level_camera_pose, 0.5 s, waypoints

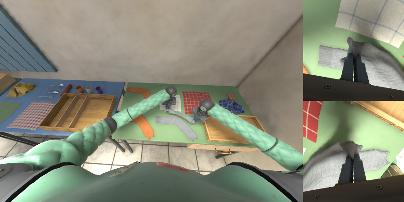R 364 762 388, 0 100 0, 57 0 -82, 4. L 143 761 512, 0 100 0, 100 0 1, 4. Base. Head 0 52. Camera 1667, 0 79 61, 100 0 0
R591690347500600500557500418004 L536690378500600500600500501004 B500500500 E500500

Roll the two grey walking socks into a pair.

R587699339500600500557500418002 L531699370500600500600500501002
